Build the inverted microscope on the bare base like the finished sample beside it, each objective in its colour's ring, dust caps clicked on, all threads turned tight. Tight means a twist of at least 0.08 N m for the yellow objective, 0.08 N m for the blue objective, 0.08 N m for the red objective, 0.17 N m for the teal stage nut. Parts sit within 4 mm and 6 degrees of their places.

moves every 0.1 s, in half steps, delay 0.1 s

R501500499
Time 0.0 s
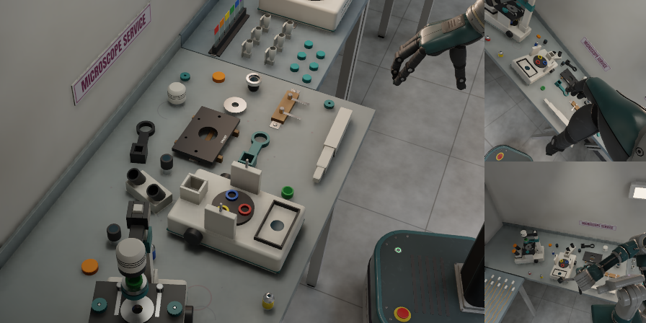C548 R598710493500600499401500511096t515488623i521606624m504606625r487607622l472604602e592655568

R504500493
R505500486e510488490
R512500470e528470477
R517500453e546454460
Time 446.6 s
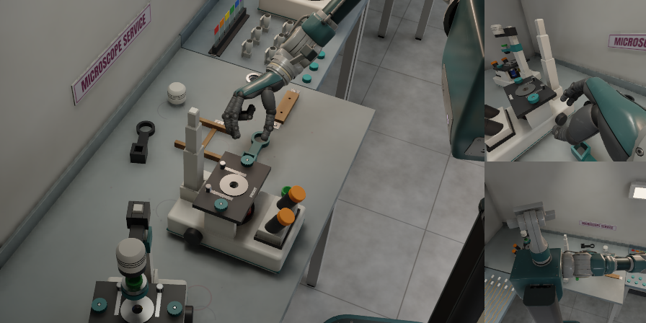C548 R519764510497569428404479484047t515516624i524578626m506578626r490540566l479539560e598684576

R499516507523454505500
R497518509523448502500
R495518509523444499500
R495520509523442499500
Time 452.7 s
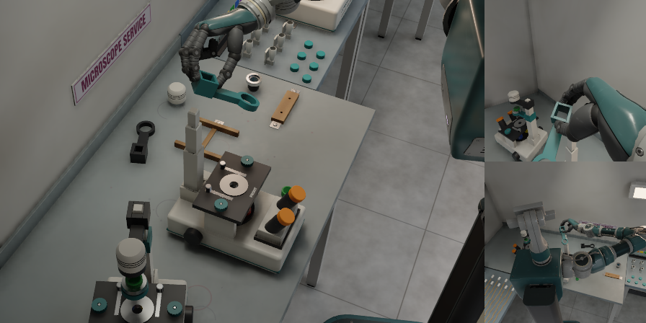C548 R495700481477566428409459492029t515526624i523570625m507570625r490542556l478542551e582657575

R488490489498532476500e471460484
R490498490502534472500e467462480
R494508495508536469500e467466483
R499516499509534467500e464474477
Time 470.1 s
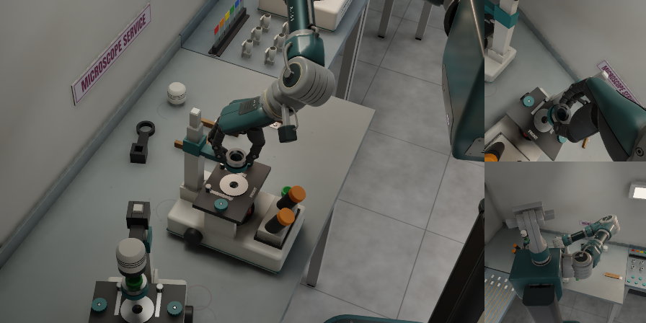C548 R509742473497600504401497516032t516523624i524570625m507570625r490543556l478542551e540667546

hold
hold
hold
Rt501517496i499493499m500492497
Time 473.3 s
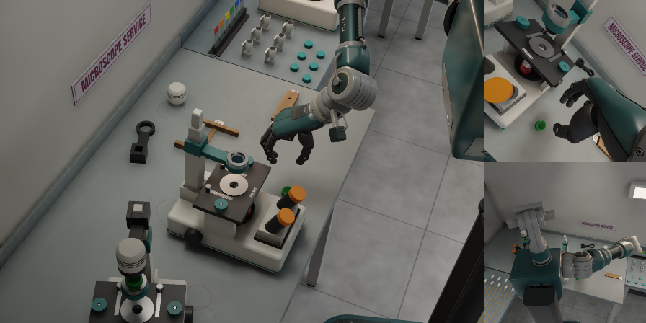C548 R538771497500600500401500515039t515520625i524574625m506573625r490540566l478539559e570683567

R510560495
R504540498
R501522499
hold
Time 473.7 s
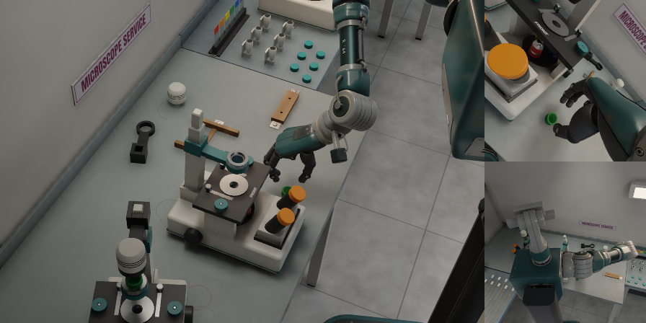C548 R540783497500600500401500515039t515520625i524574625m506573625r490540566l478539559e570692564

hold
R501500499
R503508500499502499500
R503520500
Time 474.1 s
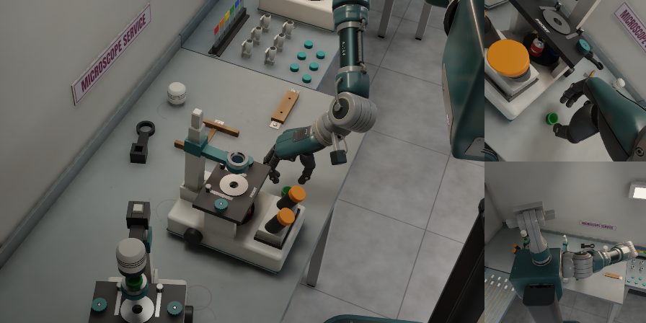C548 R540783497500600500401500515039t515520625i524574625m506573625r490540566l478539559e570693564

R504536498
R504546498t500504500i500498500m500497500e492520485
R503540500t500505500i500496500m500495500
R501526499t500501500i500499500m500499500
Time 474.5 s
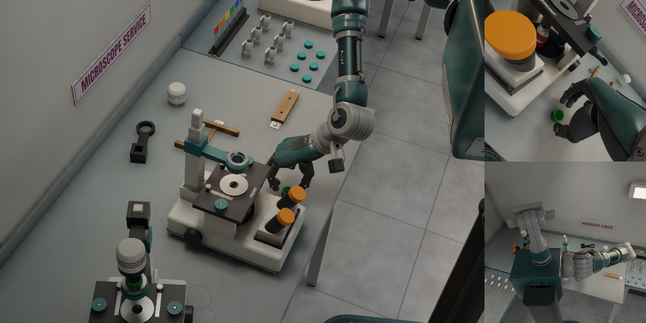C548 R540791497500600500401500516035t515522625i523572625m506572625r490540566l478539559e570696562

R501512499t500505499i500498500m500498500r500500499
Rt500501500r500499500
Rt500504499m500498499r500500499
Rt501509498i500495499m500495498r500500497l501500498
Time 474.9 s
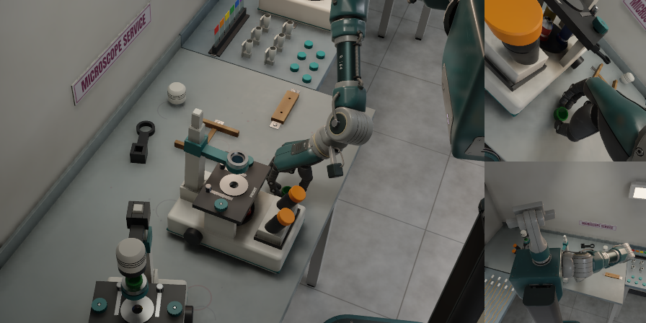C548 R540793497500600500401500516029t515525624i523570625m506569625r490540566l478539559e569697561

Rt500503500i500496500m500496500r500501500l501500500
Rt500498501i500496500m500497501r500500501l500500501
R503500497t500499500i500501500m500501500
Rt501508498i500499499m500499499r500500499l500500499
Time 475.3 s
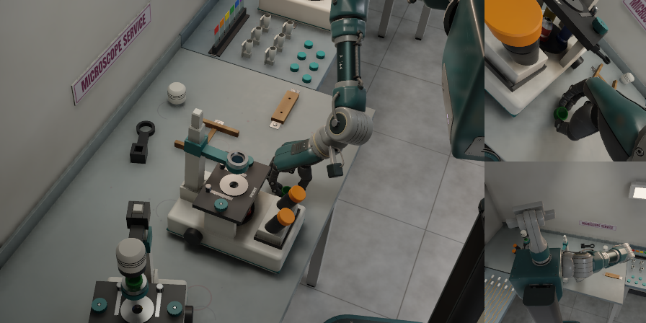C548 R540793497500600500401500516024t515527624i524566625m506566625r490540566l479539559e569697561

Rt501511497i499497499m500497498r500500497l501500497
Rt500506499i500498500m500497499
Rt500506499i499496500m500496499r500500497l501501497
Rt500507498i500496499r500500497
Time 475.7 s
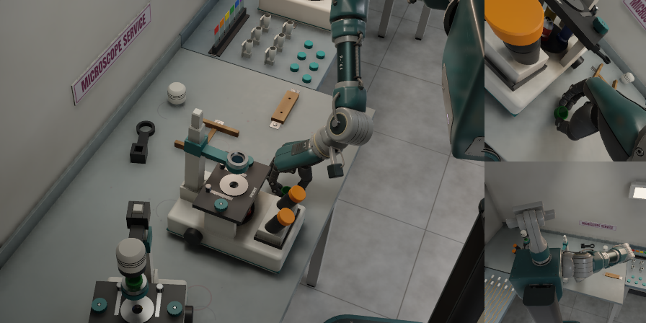C548 R540793497500600500401500516021t516530623i524566625m506567624r490540563l479539557e569697561

Rt500509498i499494499m500494499l500500498
Rt501510498r500500497l500500498
Rl500500498
Rt501512497m499494498r500501497l500501498
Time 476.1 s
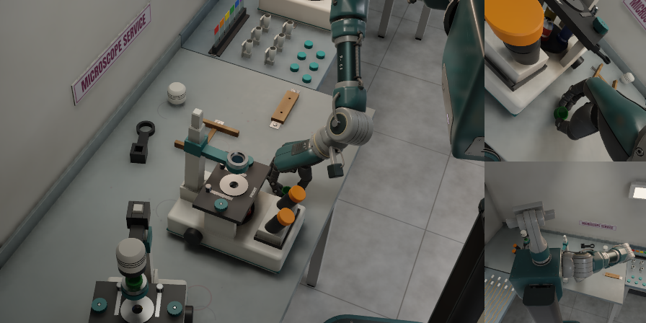C548 R540793497500600500401500516020t515530624i523565625m507566625r490540559l479540554e569697561

Ri500494499l500501498
R501502499i500494498
Rt501513497i499493498m500493498r500501499l500501499
Rt501514496i499493498m500493498l500501499
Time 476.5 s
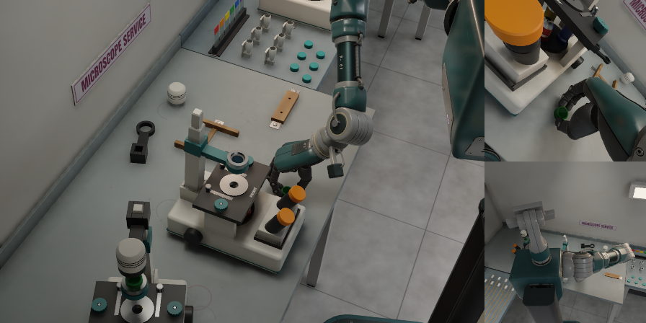C548 R540793497500600500401500516019t515530624i524565625m506565625r490542557l478542551e569697561

Rt501516495i499492498m500492497r499501499
Rr499501499
R501496499r499502499
R501488499
R499470499
R497450500
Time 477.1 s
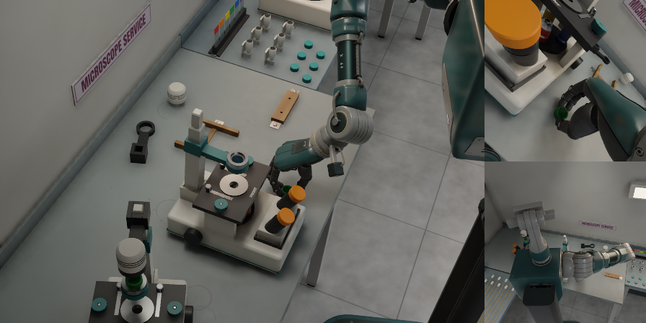C548 R540792497500600500401500516019t515531624i524565625m506565625r489543556l478542551e570697561

R492430500e503458523
R484414502e504448525
R473402502e504440525
R466398501e503438523
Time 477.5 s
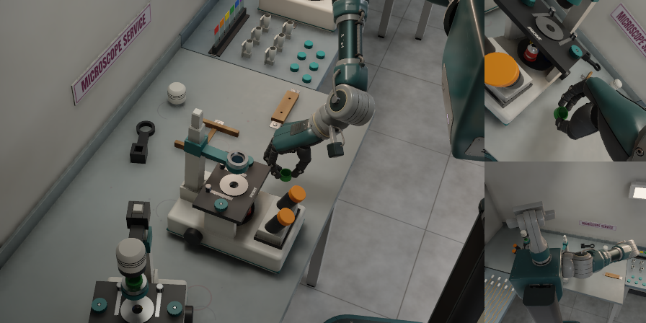C548 R537777498500600500401500516019t515531624i524565625m506565625r489543556l478542551e570690565

R460400496501498499500
R457402490503494500500
R456404483501488501500
R455406474500482503500
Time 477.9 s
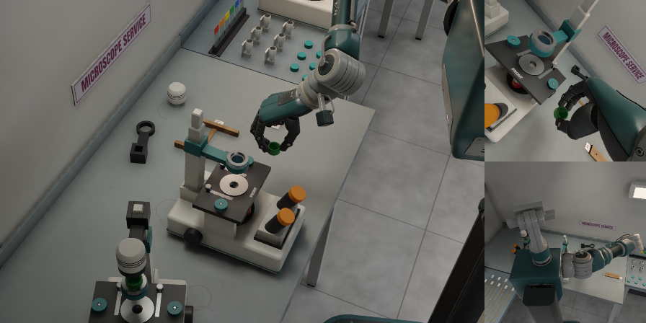C548 R529757497500600500401500514019t515531624i524564625m506565625r489543556l478542551e570678569

R458408463500478503500e479446496
R459410453503474503500
R460418443503470503500
R464428433503468503500
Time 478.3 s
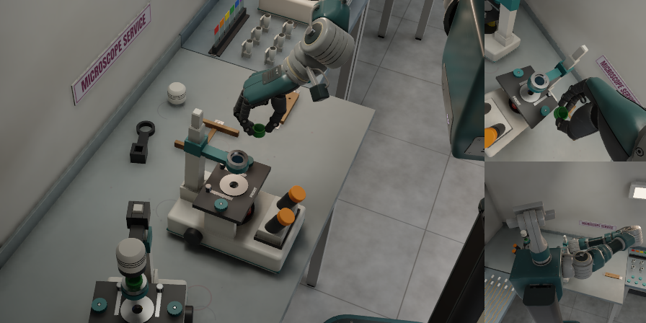C548 R520738490498600501400498498019t515531624i524564625m506565625r489543556l478542551e565668568

R470448433502466504500
R474476437502464504500e461476471
R482506450500468503500t503516495i498492497e471492475
R488530464501476501500
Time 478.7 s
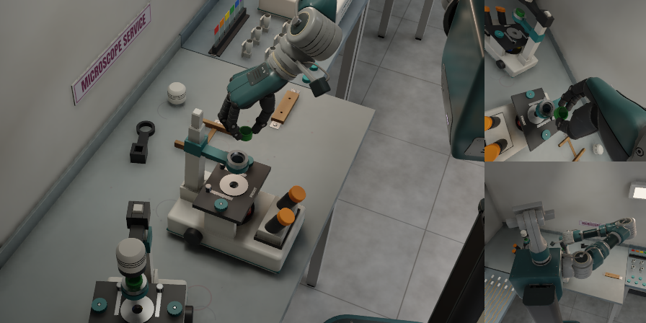C548 R513729477496600502404497473019t515531624i524564625m506565625r489543556l478542551e556661562

R492538479501484501500
R497532489
R501520496
R503508497
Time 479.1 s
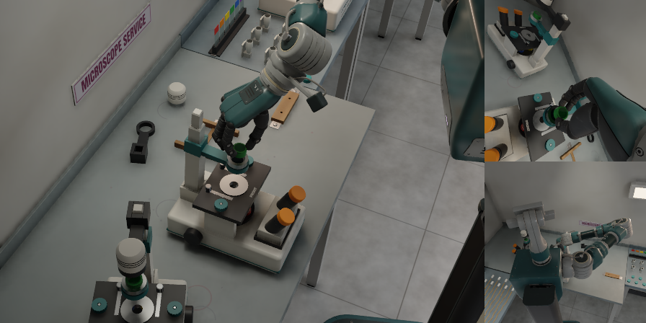C548 R511736473495600502407496464019t516530624i523565625m506565625r489543556l478542551e552664559

R503502497
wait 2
R500502497t501516495m500493498
R499504499
R497506497
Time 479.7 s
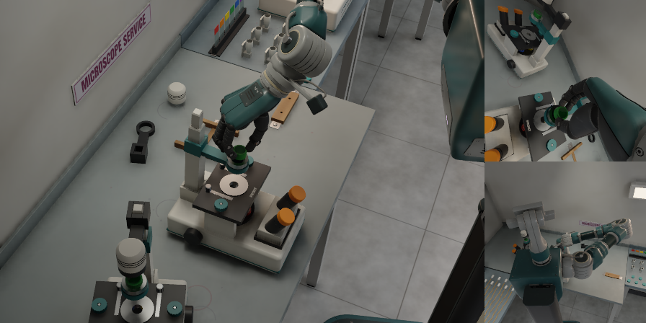C548 R511737473495600502407496464019t516531624i523565625m506565625r489543556l478542551e552665559

R499508499
R500508497
R501506499
R503504497
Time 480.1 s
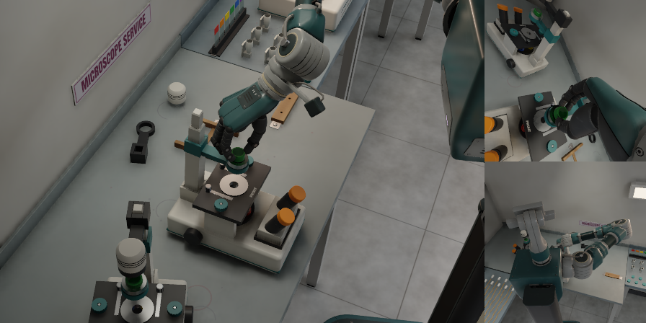C548 R510739473495600502407496464019t515531624i523565625m506565625r489543556l478542551e552666559

R501504499
R501506499501500499500
R501508499
R503506497
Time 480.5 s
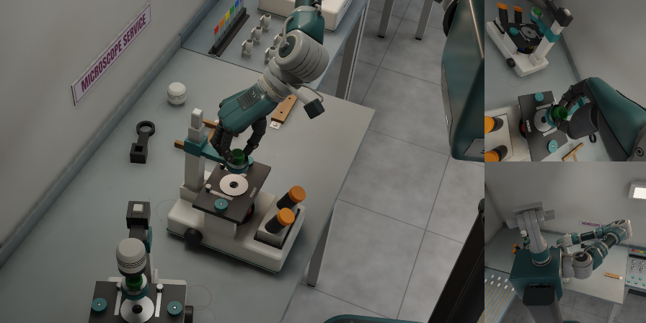C548 R510740473495600502407497464019t515531624i523565625m506565625r489543556l478542551e552667559

R501498499
R501498499
hold
hold
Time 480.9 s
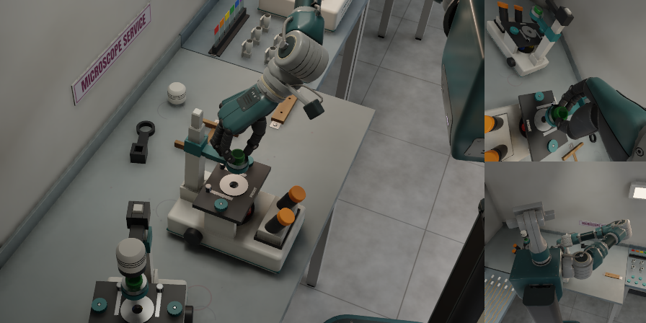C548 R510740473496600503407497464019t515530624i523565625m506565625r489543556l478542551e552667559

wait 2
Rt500510497i499495499m500495498
Rt500502500i500499500m500499500
Rt500499500i500501500m500501500
Rt500499500i500501500m500502500
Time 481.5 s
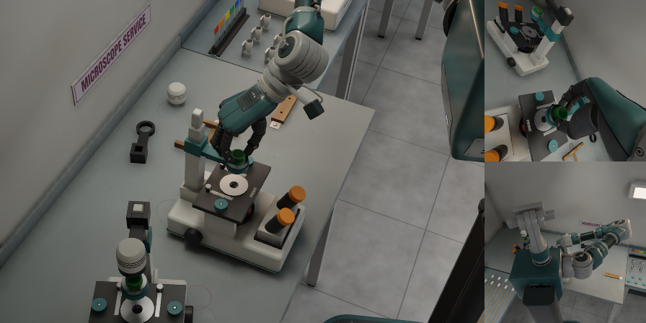C548 R510740473496600503407497464021t515529624i524565625m506565625r489543556l478542551e552667559

Rt500499500i500502500m500502500
Rt500498500i500503500m500503500
hold
Ri500501500
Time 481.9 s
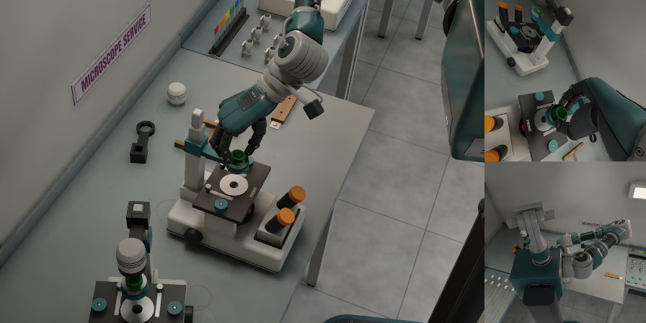C548 R510740473496600503407497464027t515527624i524568625m506568625r489543556l478542551e552667559

R503496497t500497500i500501500m500503500
R503488497t500495500i500503500m500504500r500499502l500499501
R501474499t500496500i500502500m500502500r500498506l501498505
R501454501i500502500m500501500r500499504l500499504
R500434511500504500500r501497504l501498504
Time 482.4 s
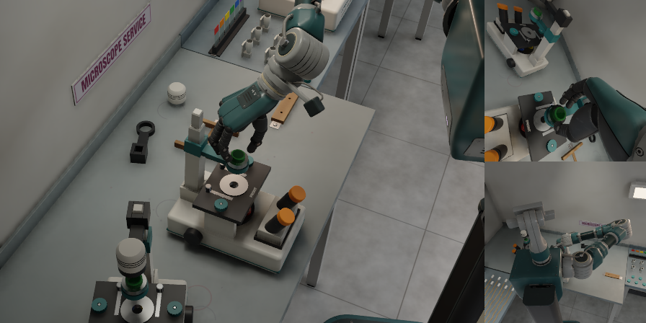C548 R510737473496600503407497464034t515522624i524571625m506572625r490542558l478541553e552665559

R495420531500508500500r501498504l501498503
R485420551500512500500l501499503e551446537
R468432572499514499500r500500502
R454454581499516499500r499500502
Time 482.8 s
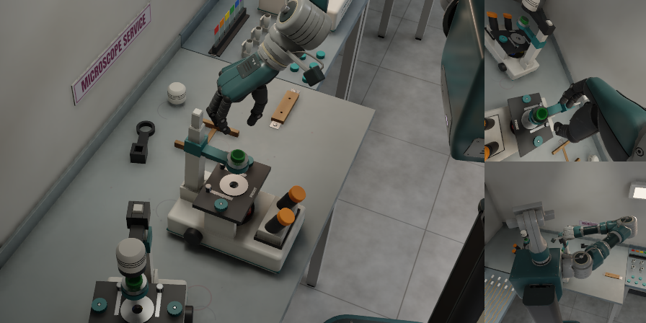C548 R509723479496600502405497469035t515522624i524572625m506572625r491540564l479538558e559657564

R439478582499518499500l500500501
R430500580499518499500r500501501
R422518574499516499500r500501501
R421534569500514500500e499506499
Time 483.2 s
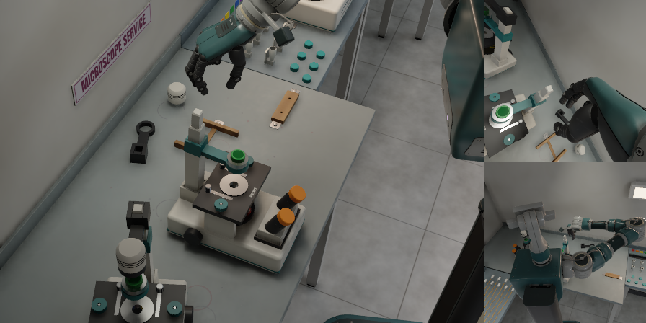C548 R497717497497600501402497481035t515522624i524572625m506572625r490540566l479539559e568654569

R423548562500512500500e484512493
R427556555500512500500e476520488
R431566550500512500500e471526484
R435576549500512500500e467532483
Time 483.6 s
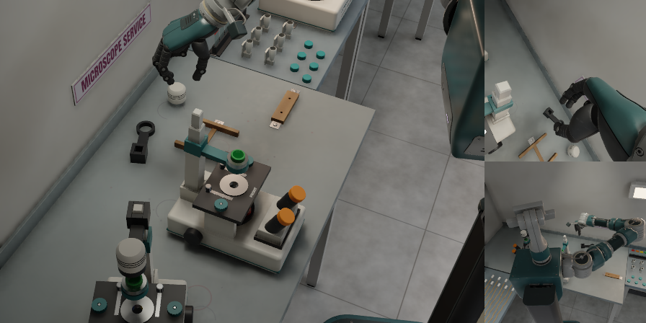C548 R481725511498600501401498490035t515522624i524572625m506572625r490540566l479539559e565656568

R439580544500512500500e464534477
R445584541500512500500
R453594538500512500500
R459594535499510501500
